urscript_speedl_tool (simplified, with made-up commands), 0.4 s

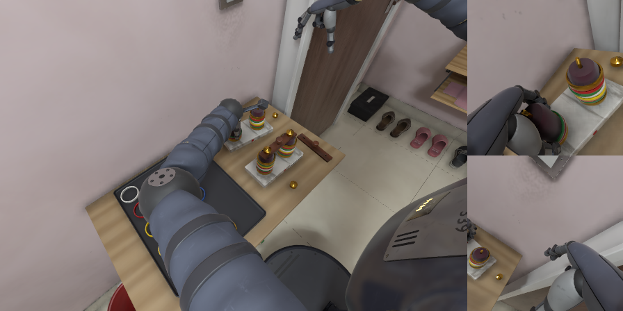R 225 322 630, 0 100 0, -65 0 76, 96, tips 15 -12 123, 24 105 124, 6 106 125, -10 40 66, -22 39 60. L -16 588 531, 10 99 3, 26 0 -96, 52, tips 15 -11 124, 24 -78 125, 6 -79 125, -10 -41 59, -21 -40 54. Base. Camera 645, -3 82 57, 100 3 0

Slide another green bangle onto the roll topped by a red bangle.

right: speedl(in_tool([0.000, 0.000, 0.000, 0.00, 0.00, 0.00]), a=5)
right: rq_move(0)
right: set_thumb([0.000, 0.000, 0.000])
right: set_index([0.000, 0.000, 0.000])
right: set_middle([0.000, 0.000, 0.000])
right: set_ring([0.000, 0.000, 0.000])
right: set_little([0.000, 0.000, 0.000])
left: speedl(in_tool([0.000, 0.000, 0.000, 0.00, 0.00, 0.00]), a=5)
left: rq_move(98)
left: set_thumb([-0.001, 0.027, 0.001])
left: set_index([0.001, -0.019, 0.001])
left: set_middle([0.000, -0.019, 0.003])
left: set_ring([0.000, 0.000, 0.000])
left: set_little([0.000, 0.000, 0.000])
set_base([0.000, 0.000, 0.000])
